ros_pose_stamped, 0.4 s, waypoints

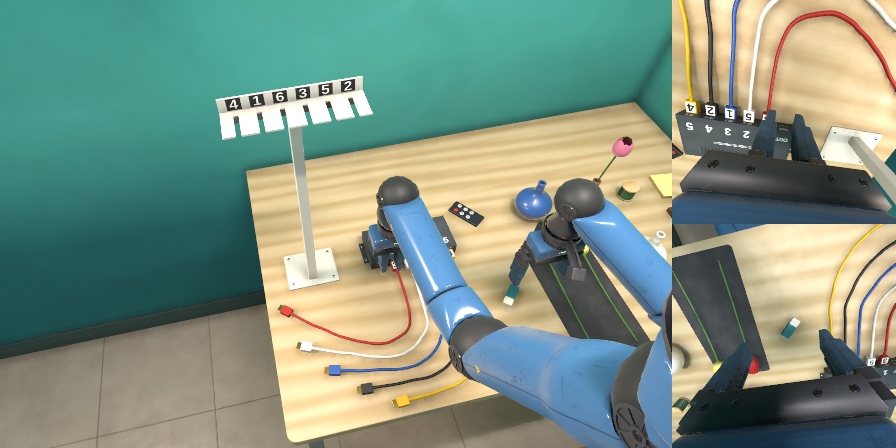R 461 2 882, 0 0 -100, 0 100 0, 94. L 590 273 824, -1 0 -100, 0 100 0, 24. Base. Camera 24 498 1739, 60 -11 -79, -22 -98 -3
right_pose: {position: {x: 0.4611, y: 0.0015, z: 0.8816}, orientation: {x: 0.000, y: 1.000, z: 0.000, w: 0.000}}
right_gripper: {position: 0.0940}
left_pose: {position: {x: 0.5898, y: 0.2728, z: 0.8236}, orientation: {x: 0.001, y: -1.000, z: -0.002, w: 0.005}}
left_gripper: {position: 0.0240}
base: {forward: 0.0000, left: 0.0000, turn_left: 0.000}

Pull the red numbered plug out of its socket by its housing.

right_pose: {position: {x: 0.4611, y: 0.0016, z: 0.8816}, orientation: {x: 0.000, y: 1.000, z: 0.000, w: 0.000}}
left_pose: {position: {x: 0.6138, y: 0.2464, z: 0.7856}, orientation: {x: 0.000, y: -1.000, z: -0.001, w: -0.002}}
base: {forward: -0.0001, left: 0.0001, turn_left: 0.000}
